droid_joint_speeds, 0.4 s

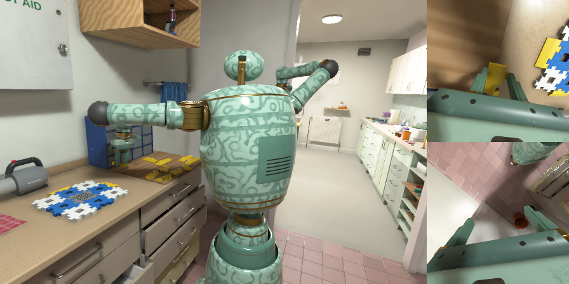R joints 35 137 -19 114 164 -99 34, 326 -467 328, 0 0 -100, 0 100 0, 110. L joints 105 69 -106 99 116 -99 95, 479 431 62, -6 10 -99, -57 81 11, 44. Torso joints 235. Base. Camera -662 593 445, 83 -50 -24, -51 -86 4

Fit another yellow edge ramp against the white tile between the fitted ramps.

[0.00, 0.00, 0.00, 0.00, 0.00, 0.00, 0.00, 0.00, -0.07, 0.56, 0.06, 0.02, -0.08, 0.03, -0.45, 0.66, 0.000, 0.000, 0.000, 0.000]
